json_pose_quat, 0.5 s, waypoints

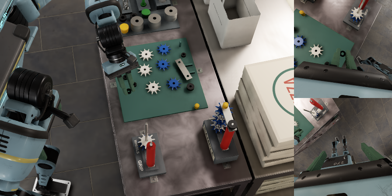R 336 -145 403, 0 0 -100, 0 -100 0, 110. L 437 212 84, 36 -40 -84, -74 -67 0, 17. Base. Camera 659 -548 1334, -10 51 -86, 98 21 0
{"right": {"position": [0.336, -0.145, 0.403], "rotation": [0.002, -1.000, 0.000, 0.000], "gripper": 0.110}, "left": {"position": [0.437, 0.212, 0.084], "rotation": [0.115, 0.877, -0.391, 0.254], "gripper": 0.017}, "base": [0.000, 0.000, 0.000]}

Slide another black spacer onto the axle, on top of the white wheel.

{"left": {"position": [0.514, 0.083, 0.193], "rotation": [0.115, 0.877, -0.392, 0.254], "gripper": 0.000}}
